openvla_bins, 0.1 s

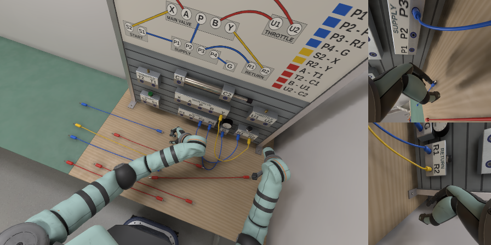R 386 162 775, 48 43 77, 0 -87 49, 13, tips 13 21 105, 13 57 105, 6 36 62. L -62 76 829, -66 37 65, 2 88 -48, 13, tips 13 -21 104, 12 -57 105, 6 -37 62. Base. Camera 809, 11 -49 -86

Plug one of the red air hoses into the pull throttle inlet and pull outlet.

128 127 129 128 128 128 41 128 128 128 128 128 128 128 128 128 128 127 129 128 128 128 42 128 128 128 128 128 128 128 128 128 120 128 128
